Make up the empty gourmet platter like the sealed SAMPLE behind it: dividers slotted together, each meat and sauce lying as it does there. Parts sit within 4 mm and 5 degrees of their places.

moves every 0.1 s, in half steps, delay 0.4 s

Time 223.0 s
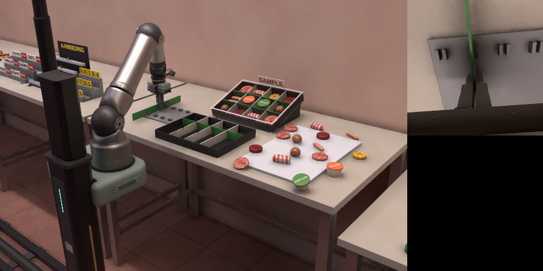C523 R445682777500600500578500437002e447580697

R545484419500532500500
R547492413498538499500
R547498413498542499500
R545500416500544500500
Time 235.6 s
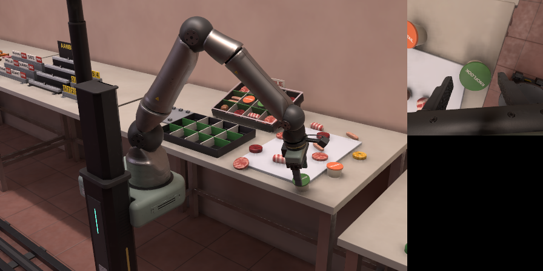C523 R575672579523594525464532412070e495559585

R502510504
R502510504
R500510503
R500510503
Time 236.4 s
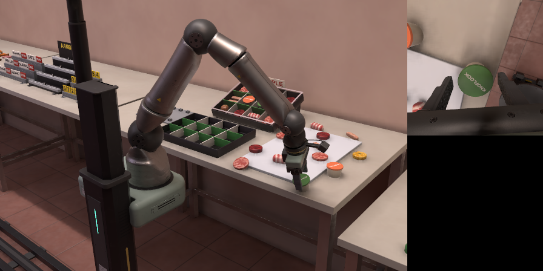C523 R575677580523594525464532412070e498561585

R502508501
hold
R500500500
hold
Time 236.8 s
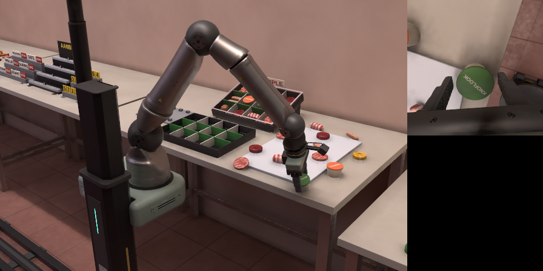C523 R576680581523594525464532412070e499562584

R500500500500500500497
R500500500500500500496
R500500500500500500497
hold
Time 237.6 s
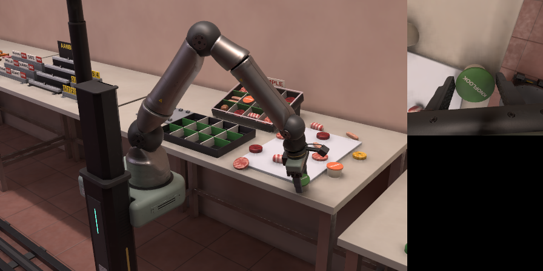C523 R576681581523594525464532412064e500562584

R500500500500500500497
hold
R500500500500500500497
hold
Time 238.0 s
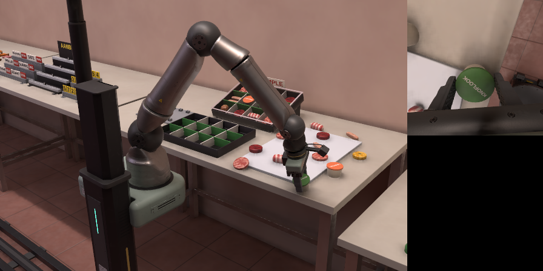C523 R576681581523594525464532412058e500562584

hold
R500492500
R500478500
R493458510502502501500
R483440524500506503500
R467444550498512506500
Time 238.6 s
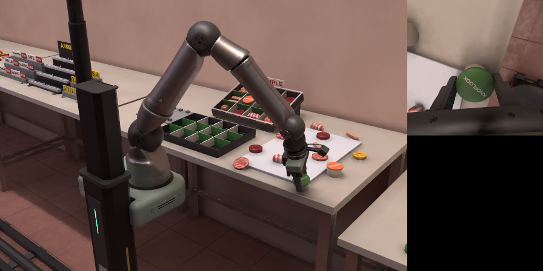C523 R576681581523594525464532412054e500562584

R450460577499518509500
R441478590499520512500
R438492594499522512500
R438500594499524512500
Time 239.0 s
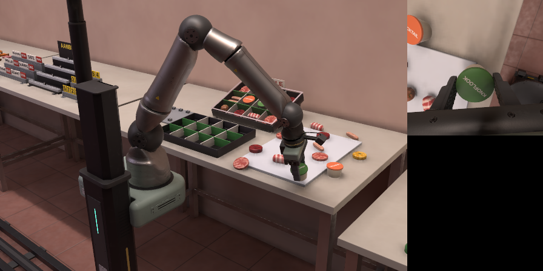C523 R573670585522594524460531414054e494558588

R440500592497526510500
R441500590497526510500
R441500590499528512500
R441500590498528513500
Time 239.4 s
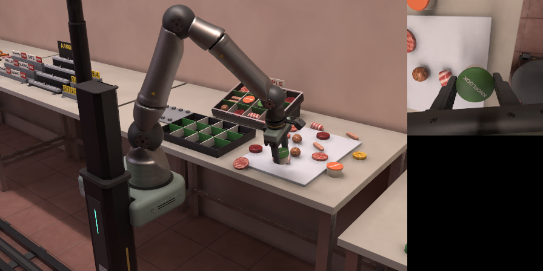C523 R561667605518596520444527421054e482552598

R441500590496528512500
R441500590495530511500
R440500588496530509500
R441500590496530509500
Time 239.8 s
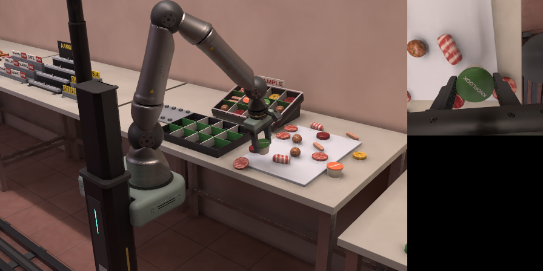C523 R547667625514598515428520434054e473549604

R441500590496528509500
R440500592496528509500
R438500594496528509500
R440500595495524507500
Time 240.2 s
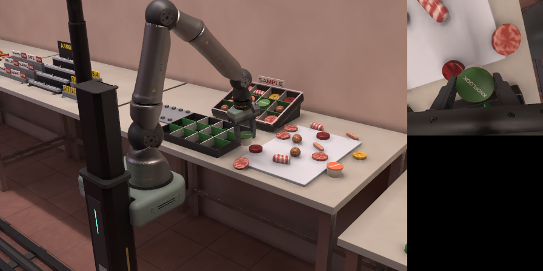C523 R534667645509599509414512451054e469549609

R438500594495522507500
R440502592497520505500
R445508584498516503500
R459512564499510502500e514512532
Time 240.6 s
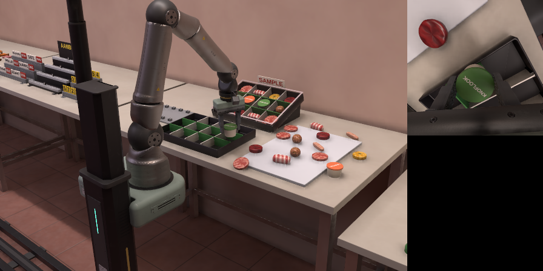C523 R521667665503600503405504469054e468550615

R474512540499506502500
R489510519
R495504507502500501500
hold
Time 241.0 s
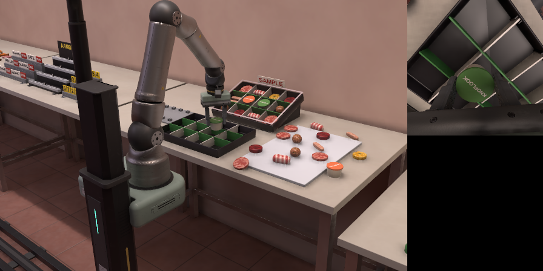C523 R508668685501600500402501482054e470552624

hold
R500502500
R500514500500494500500
R500526500500488500500
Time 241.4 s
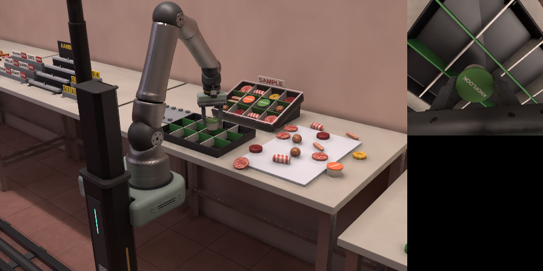C523 R506670688500600500401500484054e472553627

R500540500500490500500
R501546498
R500538500
R500524500
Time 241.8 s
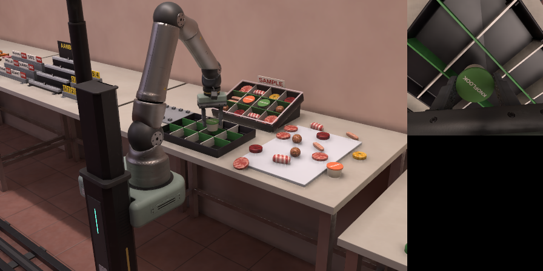C523 R506672688500600500402500480054e472554628

R500510500
hold
hold
R500500500500500500503
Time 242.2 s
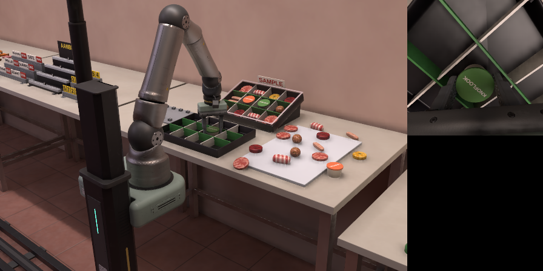C523 R506680688500600500403500477054e476556632

hold
R500498500
R500486500
R501470498
R511456491500498500500
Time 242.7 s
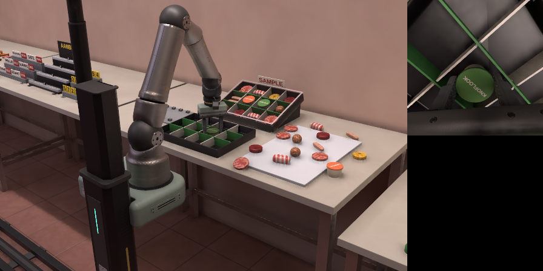C523 R506681688500600500403500477058e477557633

R525452479500496500500
R552464458500490500500
R576478438500484500500
R590490429500482500500
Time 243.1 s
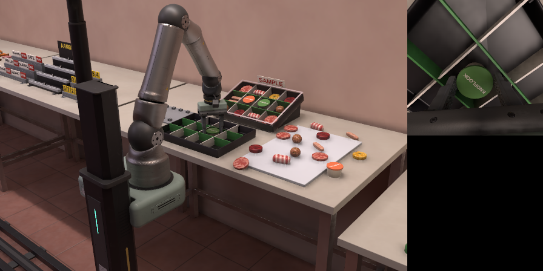C523 R506678688500600500403500478057e475556631

R592498426500480500500
R592502426500476500500
R592500426500474500500
R591500427498474499500
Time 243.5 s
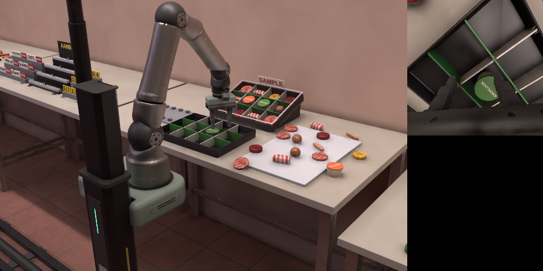C523 R517670679500600500405500470057e475553624

R591500427498474499500e545512478
R591500427500472500500e547516475
R589500426500472500500e547518475
R589502430498472499500
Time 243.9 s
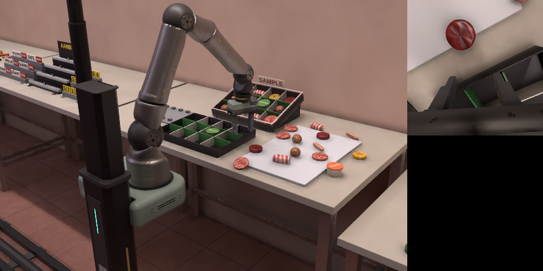C523 R537669663499600501411500454057e481554620

R590500429498472499500
R591500427501472498500
R589500426501474498500
R591502427500476500500
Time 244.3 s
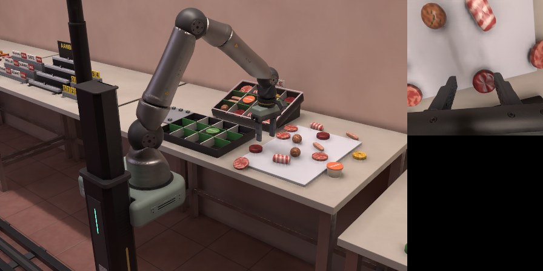C523 R557669647499600500422500437057e492557614

R591502427500476500500
R592502426498478499500
R592502426498480499500e559550461
R586510431500482500500
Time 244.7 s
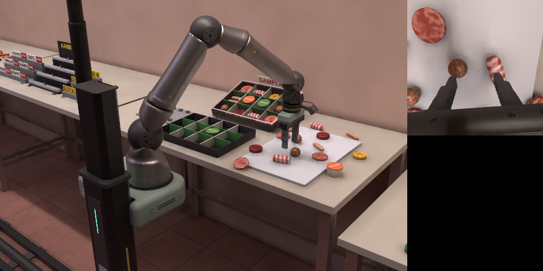C523 R577669631500600500437500422057e503563609

R573518439501486498500
R548524463
R524526483
R507516493
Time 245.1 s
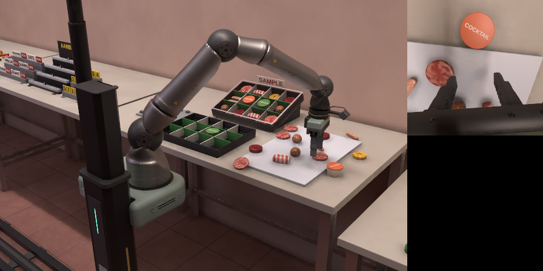C523 R597670615500600500452500412057e516573602

R501504498
hold
hold
R500500500500500500513
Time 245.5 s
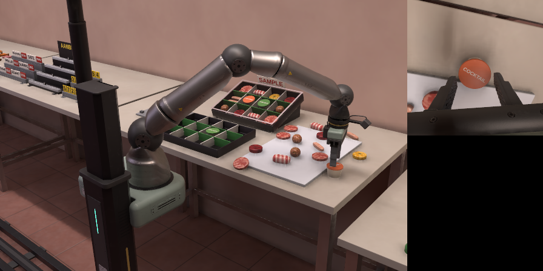C523 R608675605500600500457500410057e525582597

hold
hold
hold
R500502500500498500500
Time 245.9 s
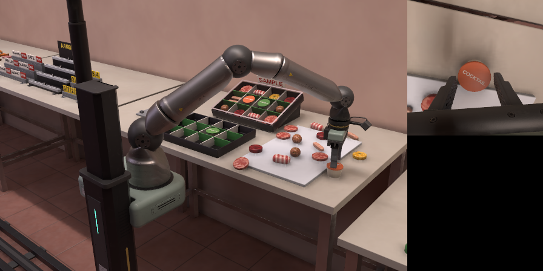C523 R609675605500600500457500410057e525583597

R500504503500494500500
R499508504500490500500
R499510504500492500500
R499510502
R500510500
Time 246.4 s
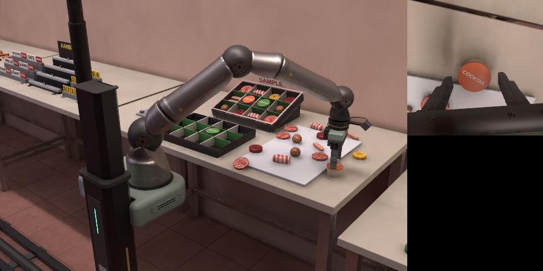C523 R609675605500600500458500409070e525583597

R500508500
R500508500
R500508500
R500510500
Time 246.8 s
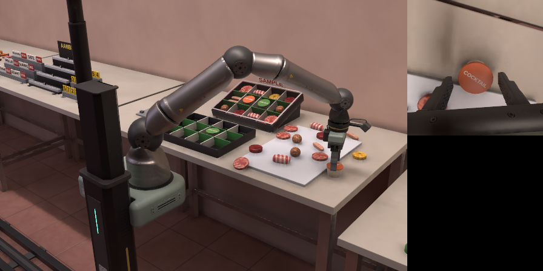C523 R609677606500600500462500407070e525583597

R500512500
R500512500
R500510500
R500506500
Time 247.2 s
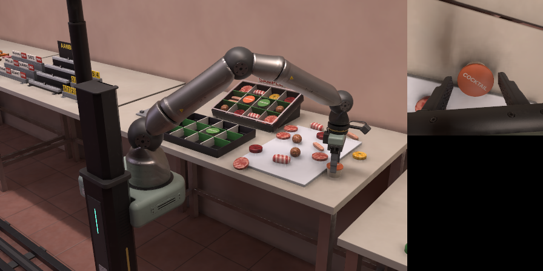C523 R609679606500600500462500407070e526584597

hold
hold
R500500500500500500497
hold
